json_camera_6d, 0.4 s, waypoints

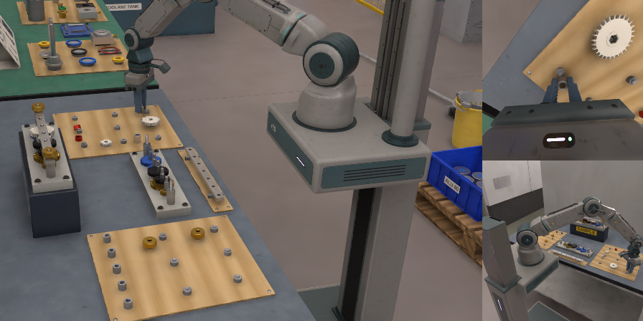R -312 -166 2148, -5 88 46, -30 43 -85, 19. Base. Camera 870, 5 -89 -46
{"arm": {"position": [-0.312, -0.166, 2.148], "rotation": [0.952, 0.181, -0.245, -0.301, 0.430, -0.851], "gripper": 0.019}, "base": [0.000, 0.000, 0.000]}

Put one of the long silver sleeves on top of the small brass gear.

{"arm": {"position": [-0.310, -0.220, 2.119], "rotation": [0.952, 0.181, -0.246, -0.301, 0.430, -0.851], "gripper": 0.000}, "base": [0.000, 0.000, 0.000]}
